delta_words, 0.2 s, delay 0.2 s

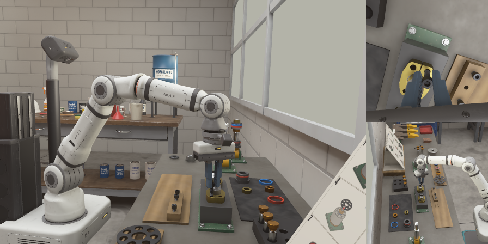R 93 277 787, 0 100 0, -94 1 -34, 15. Base. Camera 397, 0 13 99, 100 -2 0

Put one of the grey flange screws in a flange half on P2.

R down 20 close 6 B500500500
